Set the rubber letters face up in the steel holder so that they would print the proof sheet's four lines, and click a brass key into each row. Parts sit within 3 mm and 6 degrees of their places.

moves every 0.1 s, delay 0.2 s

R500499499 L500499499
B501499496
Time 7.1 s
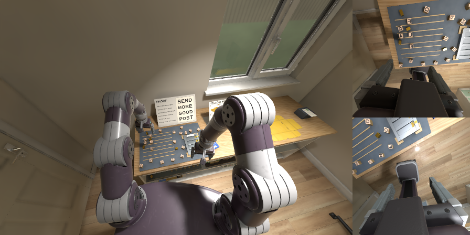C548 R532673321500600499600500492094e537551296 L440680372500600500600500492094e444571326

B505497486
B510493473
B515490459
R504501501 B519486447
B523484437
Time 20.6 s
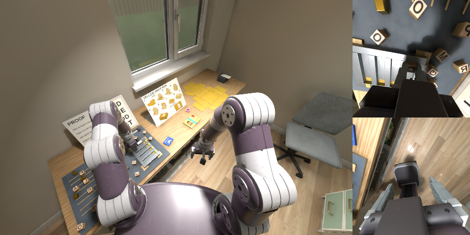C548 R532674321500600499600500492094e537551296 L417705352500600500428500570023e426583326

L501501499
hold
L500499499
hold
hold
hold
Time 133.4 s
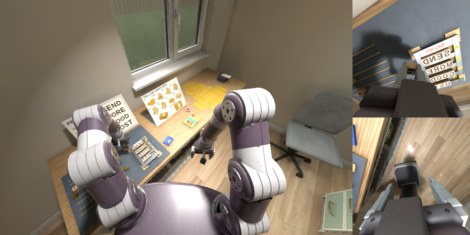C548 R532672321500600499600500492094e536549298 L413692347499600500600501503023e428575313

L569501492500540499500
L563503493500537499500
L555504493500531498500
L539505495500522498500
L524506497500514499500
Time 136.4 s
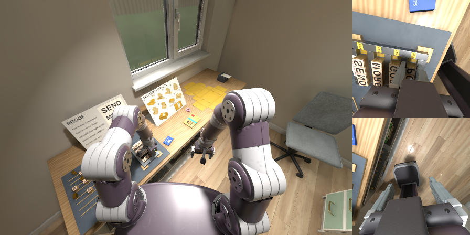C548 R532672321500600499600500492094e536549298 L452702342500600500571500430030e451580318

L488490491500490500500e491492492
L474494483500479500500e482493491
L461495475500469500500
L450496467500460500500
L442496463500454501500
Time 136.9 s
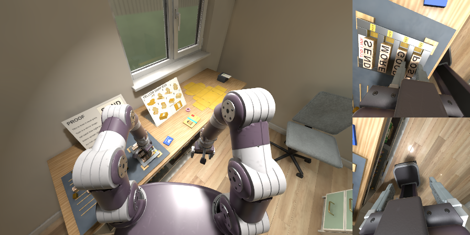C548 R532672321500600499600500492094e536549298 L441697336500600500588500452030e444574312

L439497461499450501500
L439497460499450501500
L439498460499450501500
L439499461499450501500
L438499461499450501500
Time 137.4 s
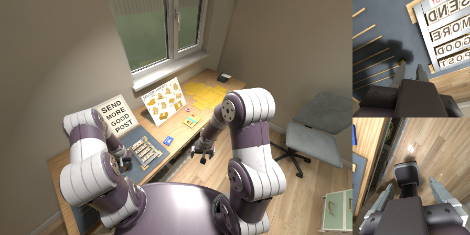C548 R532672321500600499600500492094e537549298 L410696317501600501593499536030e422572300

L438499460499451501500
L438500460499451501500
L438501460498450501500
L438502461498450501500
L439502461499451502500
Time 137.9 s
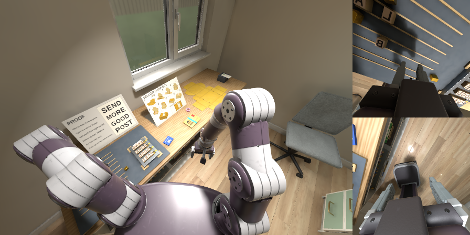C548 R533672321500600499600500492094e537549298 L378696297501600501530499595030e402575284

L444503464499455502500
L451503468499461501500
L464503477499471501500
L477503485499482501500
L489502493499491501500
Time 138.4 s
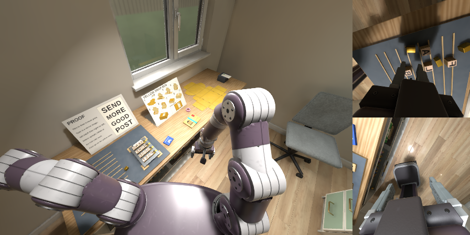C548 R533672321500600499600500492094e537549298 L352698281501600501458500591030e390583273

L497500497
hold
hold
L505504503
L508509505500499500500
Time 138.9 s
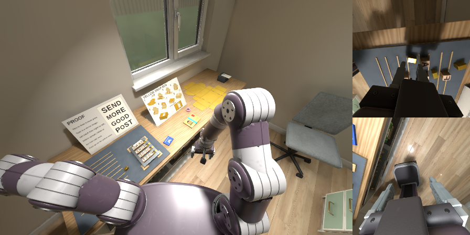C548 R533672321500600499600500492094e537549298 L349699279500600500451500587030e388584272

L507512504
L503511501
L499509498
L497507497
L496504497
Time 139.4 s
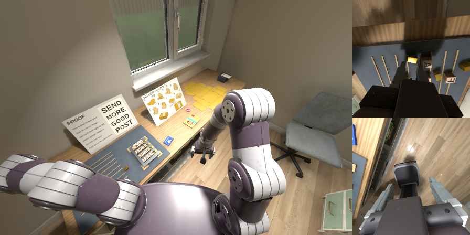C548 R533672321500600499600500492094e537549298 L351704280501600500450501587030e387588273

L497501497
L498499498
L499499499500500501481
hold
hold
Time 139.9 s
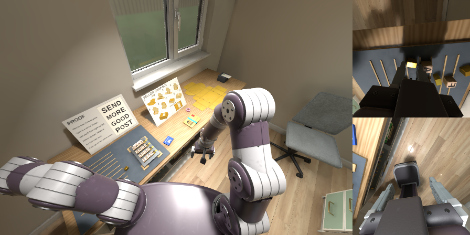C548 R533672321500600499600500492094e537549298 L349706279500600500450500587024e386590272

hold
L500497500
L500486500
L502475500
L506471504500499500500
L513474511
L524483524500498499500
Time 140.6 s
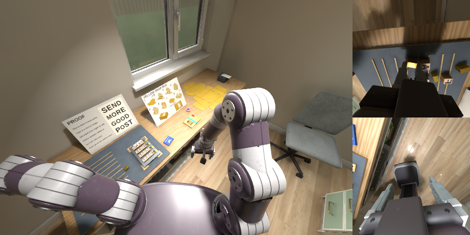C548 R533672321500600499600500492094e537549298 L349699279499600500450500587024e389583272

L534491536500497499500
L544496545500496500500
L549496551500496500500
L552496553501496499500
L553497553501495499500
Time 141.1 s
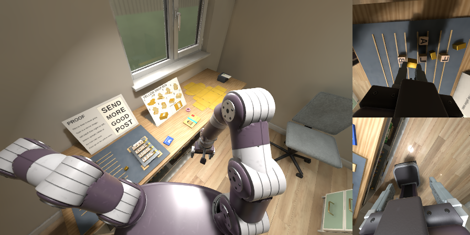C548 R533672321500600499600500492094e537549298 L365693296499600499445500584024e400575285

L553498553501495499500
Re500499500 L553499554501495499500e533501531
L552499554501495499500
L552499554501495499500
L552500554501496500500
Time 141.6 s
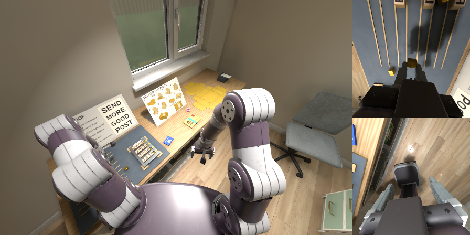C548 R533672321500600499600500492094e537549298 L394692327499600499438500578024e416574302

L553501553501496500500
L553502554501495499500
L552503553501495499500
L547503548501496499500
L541503542501497499500
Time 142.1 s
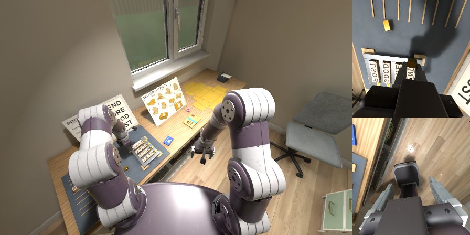C548 R532672321500600499600500492094e536549298 L418693352499600499432500573024e433579317

L529503530501497499500
L518504518
L509510508
L503514502
L501510500
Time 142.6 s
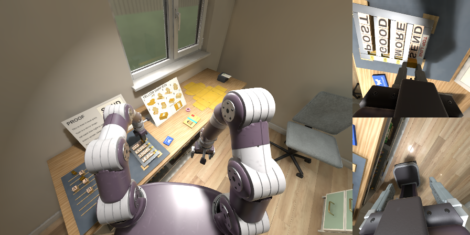C548 R532672321500600499600500492094e536549297 L434695369500600499429500570024e440586325

hold
hold
hold
L500500498
L499500497
L498501497
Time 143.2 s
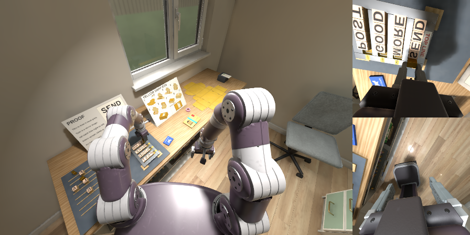C548 R532672321500600499600500492094e536549298 L434699369500600500429500570024e440588326

L499502498
L500504498
L501505498500499501500
L501505499
L501505499
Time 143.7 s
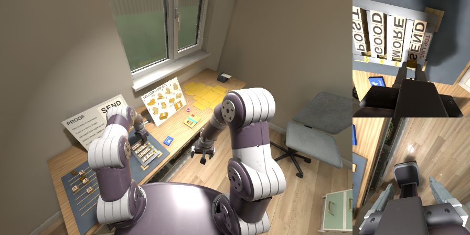C548 R532672321500600499600500492094e536549298 L434701369500600500429500570024e440589326

L501505499
L500505499
L500506499
L500507498
L500499500
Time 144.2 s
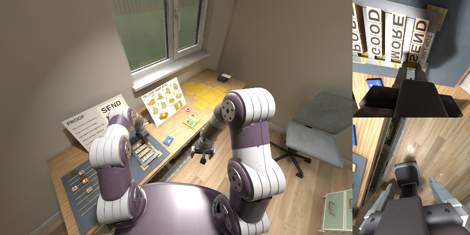C548 R532672321500600499600500492094e536549298 L434703369500600500428500570024e440591327

L500499499
hold
hold
hold
hold
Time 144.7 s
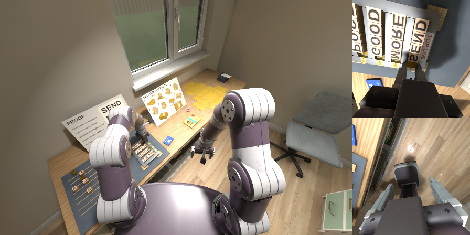C548 R532672321500600499600500492094e536549298 L434703369500600500428500570024e440591327

L500498498
L500497498
hold
hold
L500498498
hold
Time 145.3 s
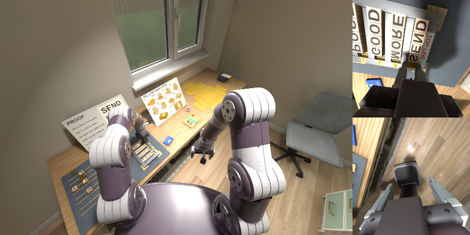C548 R532672321500600499600500492094e536549297 L434703369500600500428500570024e440591326

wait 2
L500498498500500500510
L500498498500500500506
hold
L501499500
hold
L501493499
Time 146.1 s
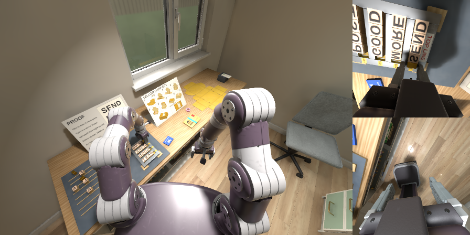C548 R532672321500600499600500492094e536549298 L434703369500600500428500570034e440590327

L500486498
L495486496
L488491492500500500508
L474494486500499500500
L461495479500497500500
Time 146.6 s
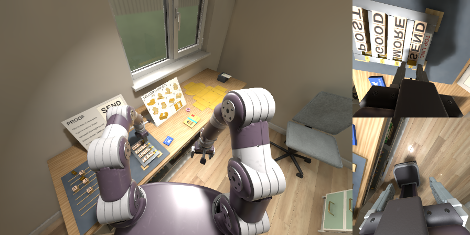C548 R532672321500600499600500492094e536549298 L432699368500600500428500570030e439587325

L449495472500496500500
L441496467500496500500
L437496465500496500500
L437496465500496501500
L437497465499496501500
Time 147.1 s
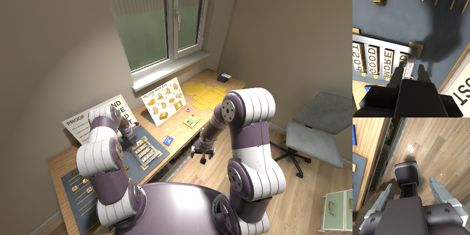C548 R532672321500600499600500492094e537549298 L408697355501600501424500566038e423583316

L437498465499496501500
L436499465499496501500
L436500465500496501500
L436500465500496501500
L437501464499495501500
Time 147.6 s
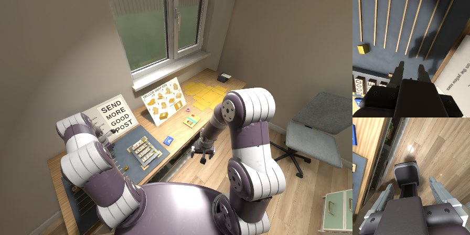C548 R533672321500600499600500492094e537549298 L375696338501600500420500560038e403585305

L437501465499495501500
L437502466500496501500
L441503468500497501500
L449503471500497501500
L462503478500497501500
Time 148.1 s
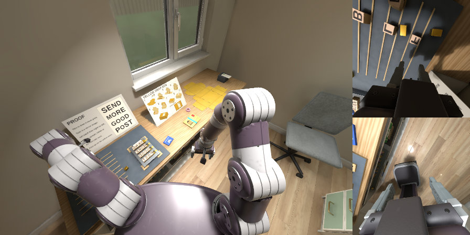C548 R533672321500600499600500492094e537549298 L339698319501600500415501553038e387596294

L476503486
L488502493
hold
hold
hold
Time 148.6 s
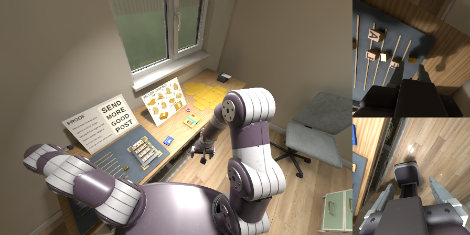C548 R533672321500600499600500492094e537549298 L328699312501600500414501551038e381604289

hold
L500503501500497501500
L500507502500495501500
L501511501500496500500
L501512500
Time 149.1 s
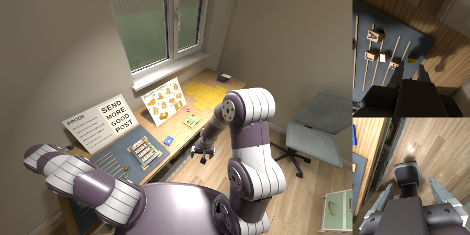C548 R533672321500600499600500492094e537549298 L327700313500600500413500549038e381605290

L501509499
L501504499500500500474
hold
hold
hold
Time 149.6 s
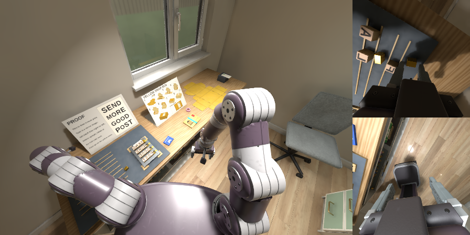C548 R533672321500600499600500492094e537549298 L327705313500600500411500546024e381609290

L501497499
L501486499
L502475500
Re499500499 L507471502e503469502
L517475505500501500500
L531483512500502500500
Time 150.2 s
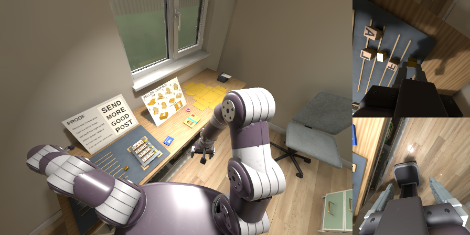C548 R533672321500600499600500492094e537549298 L328699313500600500411500546024e382601290

L546491519500503500500
L559495524500504500500
L566495527500505499500
L569496528500505499500
L569497529500505499500
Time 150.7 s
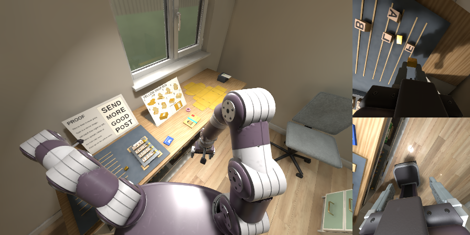C548 R533672321500600499600500492094e537549298 L349693322499600500414499551024e394585298

L570497529500505499500
L570498529500505499500
L570499528500505499500
L569500528500505499500
L569500529500505499500
